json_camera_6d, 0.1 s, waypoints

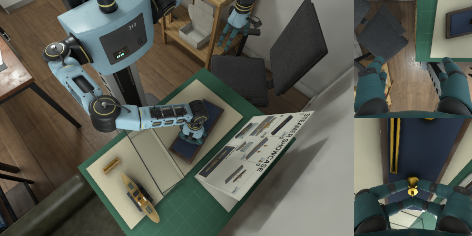R 65 96 875, -3 53 85, 93 33 -17, 13, tips 19 -15 108, 19 14 108, -19 5 108, -19 -5 108. L 242 -344 840, 0 44 90, -72 62 -30, 112, tips 19 66 131, 19 -66 131, -19 -66 131, -19 66 131. Base. Camera 1687, 0 -44 -90
{"right": {"position": [0.065, 0.096, 0.875], "rotation": [0.368, -0.784, 0.499, 0.929, 0.330, -0.166], "gripper": 0.013, "thumb": [0.019, -0.015, 0.108], "index": [0.019, 0.014, 0.108], "middle": [-0.019, 0.005, 0.108], "ring": [-0.019, -0.005, 0.108]}, "left": {"position": [0.242, -0.344, 0.840], "rotation": [0.692, 0.649, -0.317, -0.722, 0.621, -0.305], "gripper": 0.112, "thumb": [0.019, 0.066, 0.131], "index": [0.019, -0.066, 0.131], "middle": [-0.019, -0.066, 0.131], "ring": [-0.019, 0.066, 0.131]}, "base": [0.000, 0.000, 0.000]}

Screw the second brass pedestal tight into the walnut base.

{"right": {"position": [0.057, 0.092, 0.879], "rotation": [0.736, -0.554, 0.389, 0.673, 0.664, -0.327], "gripper": 0.000, "thumb": [0.019, -0.005, 0.101], "index": [0.019, 0.000, 0.097], "middle": [-0.019, -0.007, 0.098], "ring": [-0.019, 0.007, 0.098]}, "left": {"position": [0.241, -0.344, 0.840], "rotation": [0.692, 0.648, -0.318, -0.722, 0.621, -0.304], "gripper": 0.112, "thumb": [0.019, 0.066, 0.131], "index": [0.019, -0.066, 0.131], "middle": [-0.019, -0.066, 0.131], "ring": [-0.019, 0.066, 0.131]}, "base": [0.000, 0.001, 0.001]}
